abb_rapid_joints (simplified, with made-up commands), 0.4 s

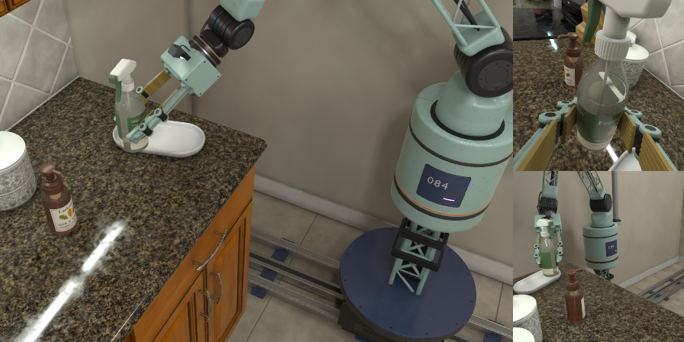R joints 66 38 122 -45 -39 18, 529 -733 148, 69 -44 -57, -53 -85 1, 63. Torso joints 163. Camera 1398 -34 1012, -68 -28 -68, -42 91 4
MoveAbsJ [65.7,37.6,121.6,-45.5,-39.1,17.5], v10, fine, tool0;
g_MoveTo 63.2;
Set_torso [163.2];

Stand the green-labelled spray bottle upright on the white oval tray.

MoveAbsJ [75.1,38.0,121.7,-63.2,-43.6,22.2], v300, fine, tool0;
g_MoveTo 53.7;
